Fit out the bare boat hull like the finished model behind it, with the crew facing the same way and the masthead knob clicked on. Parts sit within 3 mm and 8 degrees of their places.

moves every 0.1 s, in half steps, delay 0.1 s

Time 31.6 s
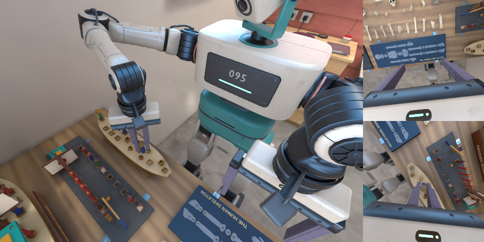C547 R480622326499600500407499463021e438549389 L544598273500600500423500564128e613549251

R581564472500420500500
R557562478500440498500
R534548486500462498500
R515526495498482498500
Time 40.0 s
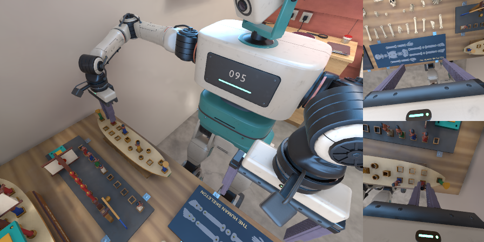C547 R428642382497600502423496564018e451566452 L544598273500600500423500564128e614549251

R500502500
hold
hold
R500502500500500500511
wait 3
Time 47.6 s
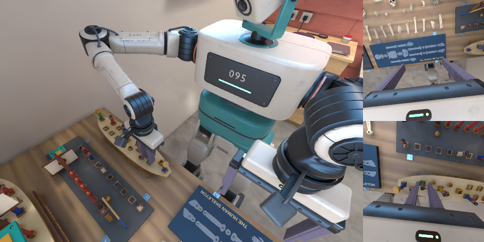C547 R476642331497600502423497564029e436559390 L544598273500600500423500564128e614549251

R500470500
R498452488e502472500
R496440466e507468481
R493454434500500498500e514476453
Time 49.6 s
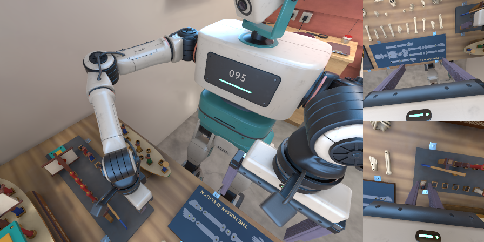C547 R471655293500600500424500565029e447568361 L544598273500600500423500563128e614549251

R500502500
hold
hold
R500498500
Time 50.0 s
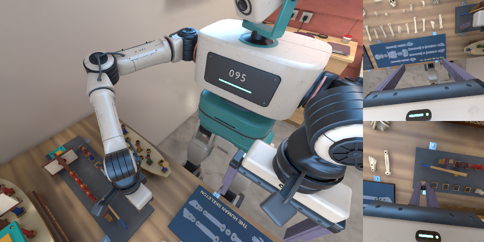C547 R471655293500600499424500565016e447568362 L544598273500600500423500563128e614549251

R500488500
R498474502500498500500
R492448515500492500500
R486422535502482500500
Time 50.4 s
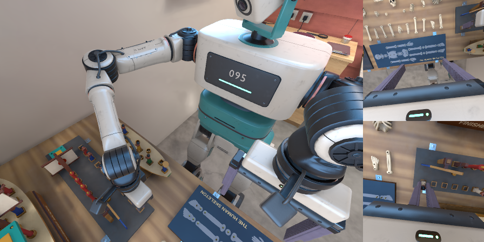C547 R471649295499600499422500563016e445565364 L544598273500600500423500563128e614549251

R472406563502468500500
R462404588502454500500e461448596
R456410603502444498500e466454609
R453422607502440500500
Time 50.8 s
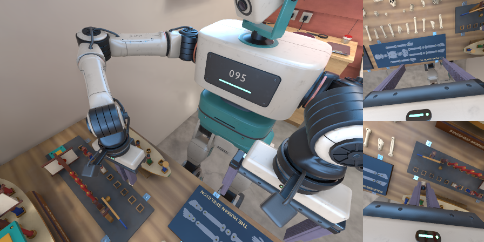C547 R463628312500600499406500534016e438554383 L544598273500600500423500564128e614549251

R453450607502438500500
R453480607504436499500
R451496608504436499500
R451500608502438500500
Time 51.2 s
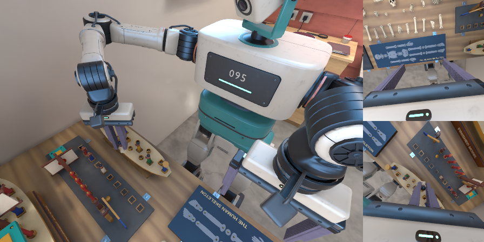C547 R453622336500600499401500487016e435555409 L544598273500600500423500564128e614549251

R453502609502438502500
R453504607502438502500
R453510607502438500500
R454524603502442500500
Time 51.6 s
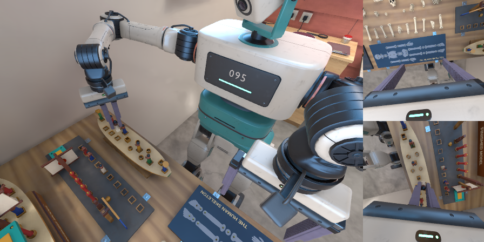C547 R443622360500600499418500443016e441561435 L544598273500600500423500563128e614549251

R462550586502454500500
R472572563502466500500
R484568535500480502500
R494550513500492502500
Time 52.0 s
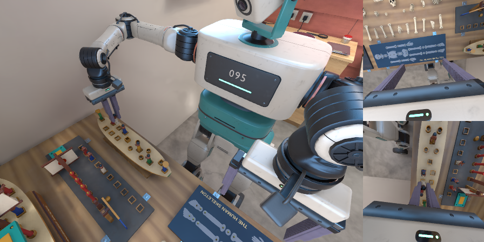C547 R437637374500600500436500423016e449565449 L544598273500600500423500563128e614549251

R500526502
hold
R500500500
hold
hold
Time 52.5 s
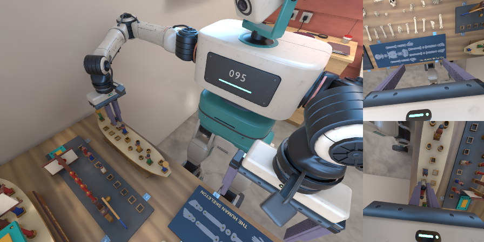C547 R437639374500600500436500423016e449565449 L544598273500600500423500564128e614549251

R500504498498500500500
R500508498496500499500
R500512500
R500514500
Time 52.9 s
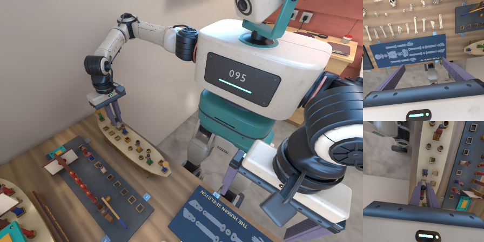C547 R437640374501600498436499423016e449566449 L544598273500600500423500564128e614549251

R500512500
R500512500
hold
hold
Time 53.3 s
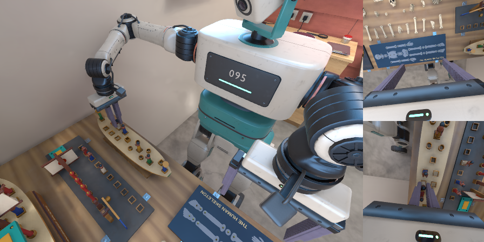C547 R437642374501600498436499423016e449566449 L544598273500600500423500564128e614549251

R500502500500500500510
hold
hold
hold
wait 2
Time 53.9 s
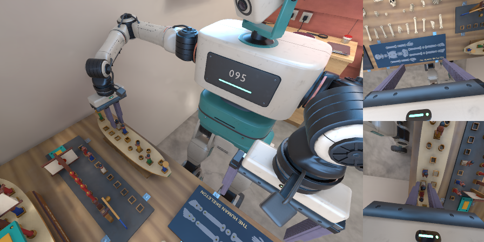C547 R437642374501600498436499423026e449566449 L544598273500600500423500564128e614549251

R500496500500500500506
R500480500
R500462498500498500500
R494446491500484500500
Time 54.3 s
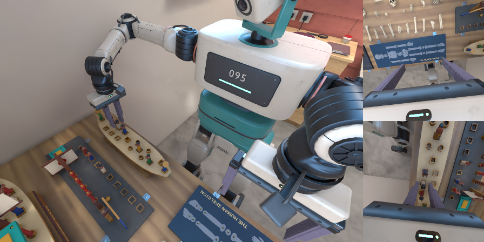C547 R437638374501600498436499423032e449566449 L544598273500600500423500563128e614549251

R486440480500466500500
R475460462500442500500
R464484445502424502500e466484441
R457498434502416502500e463482427
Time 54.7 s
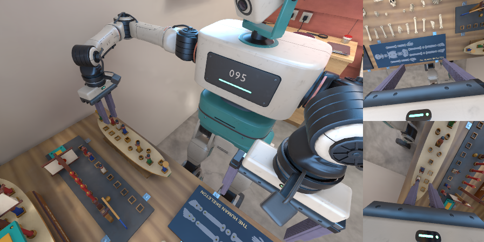C547 R432629366501600499472499404032e444563441 L544598273500600500423500564128e614549251

R452502429500414502500e467482424
R449510427500414502500
R451522427500414502500
R456550432498414502500
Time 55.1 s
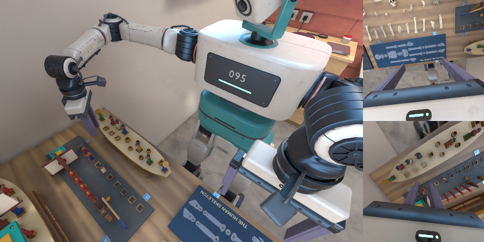C547 R421632351501600500537500407032e437561423 L544598273500600500423500564128e614549251

R462572444498420502500
R473568462498438502500
R484552476498460502500
R492528491498480502500
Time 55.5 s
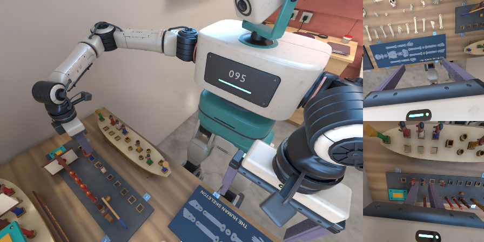C547 R415645341500600500575500434032e435565412 L544598273500600500423500564128e613549251

hold
R500502500
hold
R500504500
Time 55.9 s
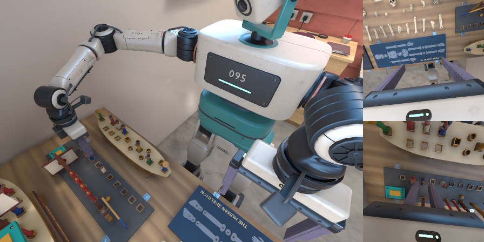C547 R414646341500600500577500436032e435565412 L544598273500600500423500564128e614549251

R500516502
R500532502
R500538502
R500536500
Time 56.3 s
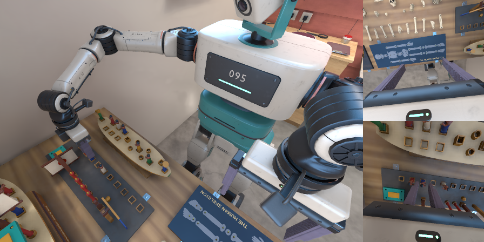C547 R414652341500600500577500436032e435567412 L544598273500600500423500563128e614549251

R500524500
R500510500500498498467
hold
R500500498500500500500
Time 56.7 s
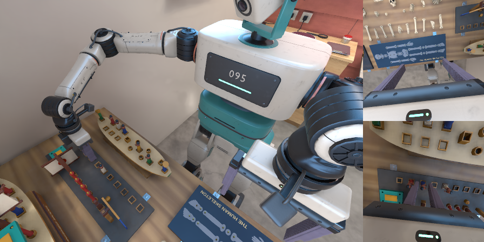C547 R414655341501600500577499437032e435568411 L544598273500600500423500563128e614549251

R500500500
hold
hold
R500498500
R500488500e500490502
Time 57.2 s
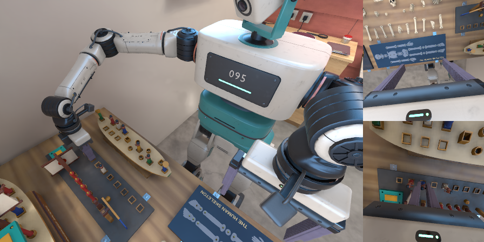C547 R414655341500600500577500436018e435568411 L544598273500600500423500563128e614549251

R500472500500502500500e498482502
R502446502500514500500
R505424503500532500500
R507418505500554500500
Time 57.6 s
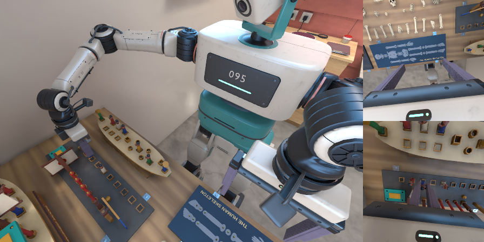C547 R415644342500600499569500427018e435564413 L544598273500600500423500563128e613549251

R512428508502572498500
R514456512500582498500
R517482515500584498500
R521496517500584498500
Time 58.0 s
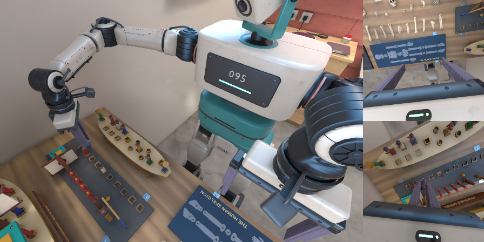C547 R418634344500600499517499401018e436561417 L544598273500600500423500564128e613549251

R526500520500586500500e504496524
R530500523500586500500e507492531
R530500523498584500500
R531502525500584500500
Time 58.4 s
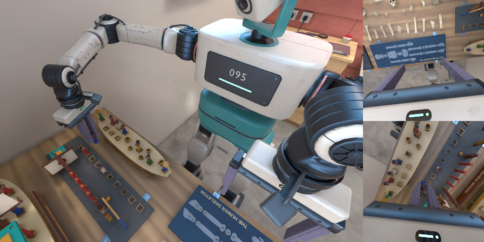C547 R424634349499600498454498411018e437561424 L544598273500600500423500563128e614549251

R533500525500586500500
R533500527500586498500
R531500525500584498500
R528500524500584500500
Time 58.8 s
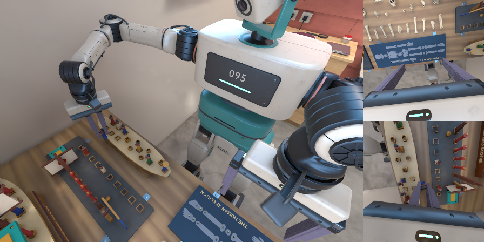C547 R432634355499600499407498464018e439562430 L544598273500600500423500564128e614549251

R526500522500586500500
R523500518500586500500
R521502515502584500500
R516504513502582500500e503496508
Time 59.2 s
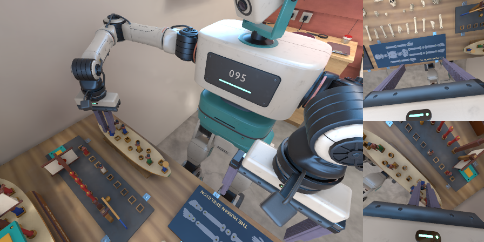C547 R436634359498600500402498520018e440563433 L544598273500600500423500564128e614549251

R512508510500578500500e503494506
R507520507500562500500
R505530503500540500500
R502522502500520500500
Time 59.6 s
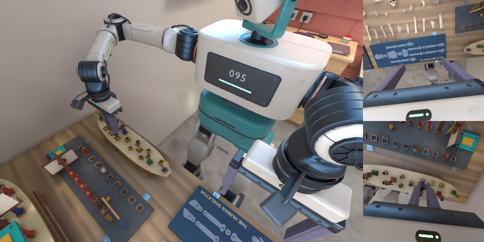C547 R438638360498600502421498562018e441563434 L544598273500600500423500564128e614549251

hold
hold
R500504500
R500508500502498500500
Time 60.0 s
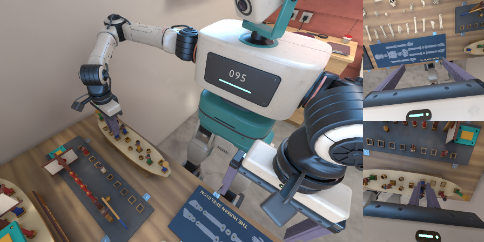C547 R439639360498600501423498564018e441563434 L544598273500600500423500564128e614549251

R500512500
R498514500
R498512500
R500508500
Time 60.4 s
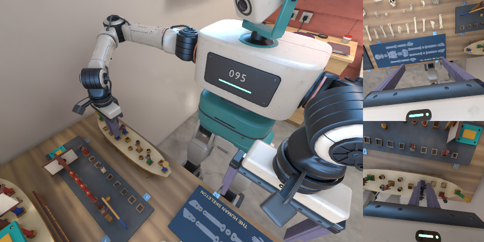C547 R438642360498600502423497563018e440563433 L544598273500600500423500564128e614549251

hold
R500502500
hold
hold
R500500500500500500511
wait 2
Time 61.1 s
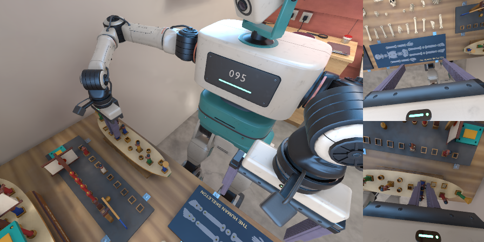C547 R438642360498600502423497563018e440564433 L544598273500600500423500564128e614549251

hold
hold
hold
R500498500500500500504
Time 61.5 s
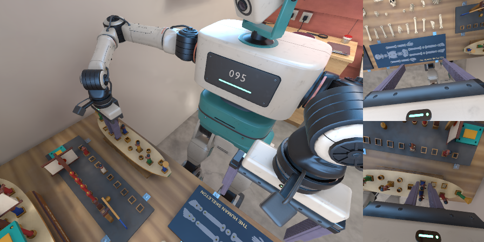C547 R438642360498600502423497563029e440564433 L544598273500600500423500564128e614549251

R500480498
R499462492
R493452473
R488452451
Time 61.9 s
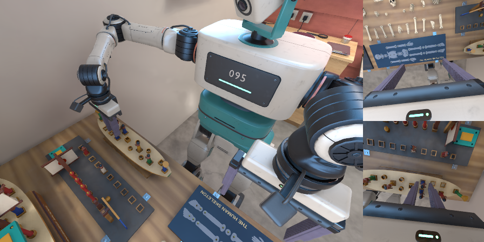C547 R438635358498600502423497563033e439562431 L544598273500600500423500563128e614549251

R481474424498500498500
R476504405
R475540401e483498399
R477566409498500498500
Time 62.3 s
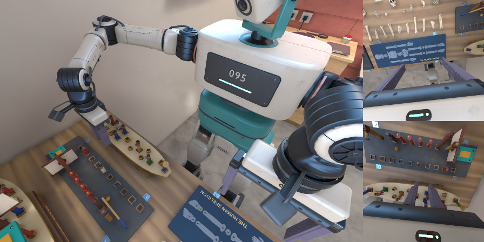C547 R432637336500600502423499563033e435560412 L544598273500600500423500563128e613549251

R481564432
R489550459
R495528483
R497510494
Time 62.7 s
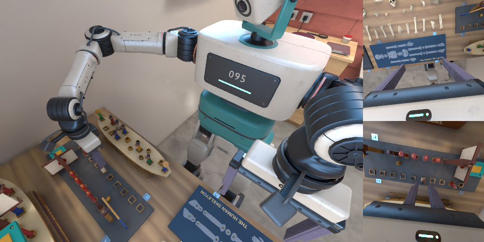C547 R430646328500600501423500563033e434564401 L544598273500600500423500564128e613549251

hold
hold
R500516500498502500500
R500532500498504500500
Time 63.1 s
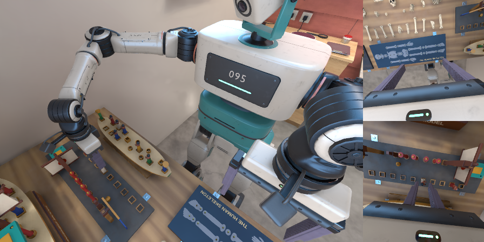C547 R430648328500600500423500564033e434564402 L544598273500600500423500564128e613549251

R498540502
R498538500
R500524500
R502508500500500500467
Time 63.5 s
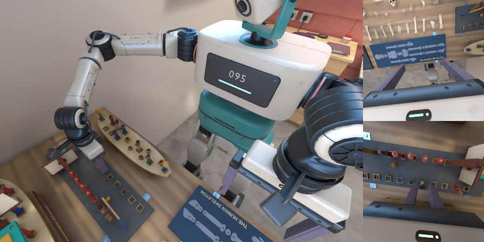C547 R430655328500600500424500565033e434567401 L544598273500600500423500563128e613549251

hold
hold
hold
hold
hold
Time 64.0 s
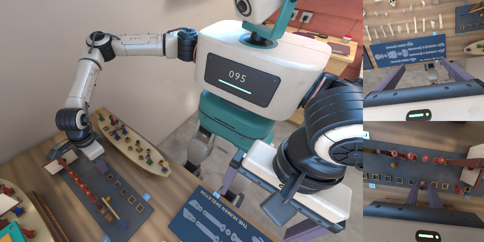C547 R430655328500600500424500565018e434567401 L544598273500600500423500563128e613549251

R500498500
R500488500
R500474502
R500448514
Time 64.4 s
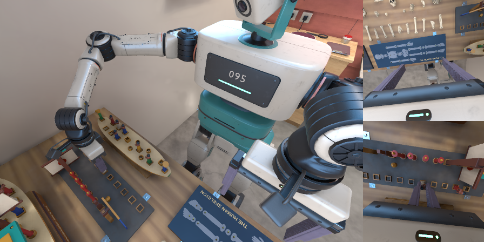C547 R430653328500600500424500565018e434566402 L544598273500600500423500563128e613549251

R499424533
R500410559502500502500
R500412583e509466580
R500438597
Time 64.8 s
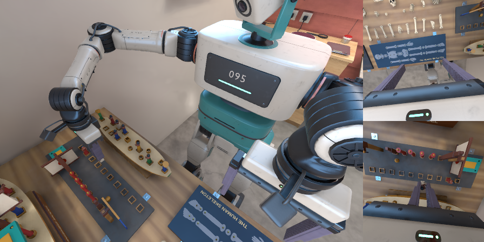C547 R430636338499600500424499565018e436560415 L544598273500600500423500564128e613549251

R501470605504498499500
R501502601504498501500
R501526589
R501542565
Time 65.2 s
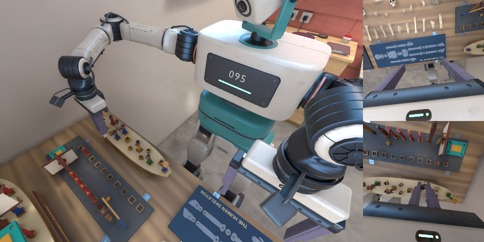C547 R430632360498600501423498564018e441562436 L544598273500600500423500564128e614549251

R499542541502500500500
R499526518
hold
hold
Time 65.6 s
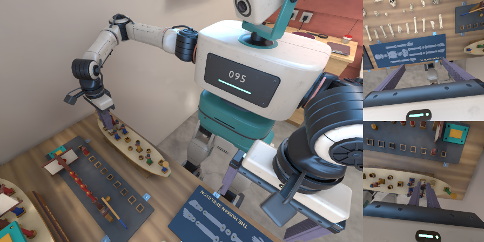C547 R430639367498600502423497564018e444564440 L544598273500600500423500563128e614549251

R500500500
hold
R500504500
R500510500
R498514500
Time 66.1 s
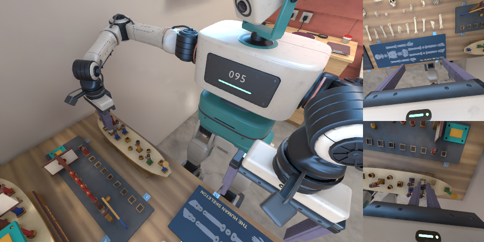C547 R430640367498600502423497564018e443564440 L544598273500600500423500564128e613549251

R498516500
R500512500
R500510500
hold
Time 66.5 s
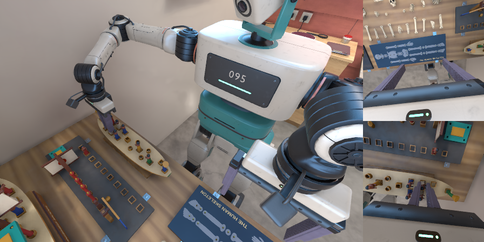C547 R430642367498600502423497564018e443565440 L544598273500600500423500564128e613549251

hold
hold
R500502500502500500511
hold
hold
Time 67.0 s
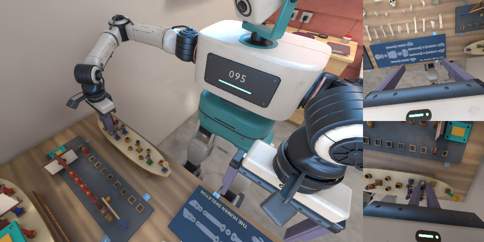C547 R430642367498600502423497564018e443565439 L544598273500600500423500564128e613549251

hold
hold
hold
R500490500500500500504
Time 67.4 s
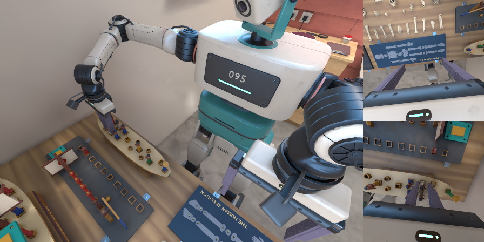C547 R430642367498600502423497564029e443565439 L544598273500600500423500564128e613549251

R500470500
R493452493
R479440483
R460454466498500498500
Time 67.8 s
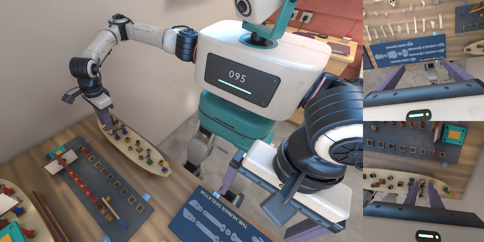C547 R428633366498600502423497564033e443563438 L544598273500600500423500563128e613549251

R438488447e476484441
R425528438500500498500e474486427
R422564436498500498500
R432574447
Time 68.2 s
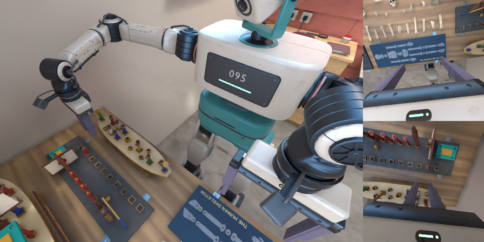C547 R411639352500600501423500564033e437561423 L544598273500600500423500563128e613549251

R454562465498500500500
R474540480
hold
R498504498
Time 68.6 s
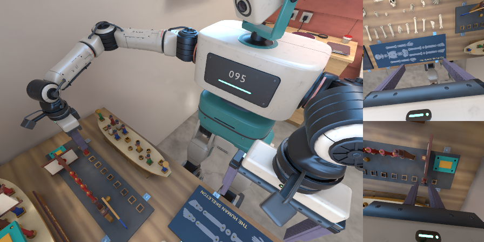C547 R406646348501600500423500564033e435564415 L544598273500600500423500564128e613549251

hold
hold
R500518500500498500500
R500534500
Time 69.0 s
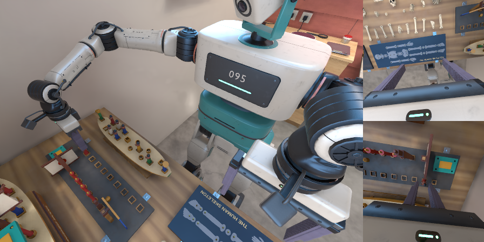C547 R406648348500600500423500564033e435565415 L544598273500600500423500564128e613549251

R500540500500498500500
R500534500
R500522502
R498508500500500500467
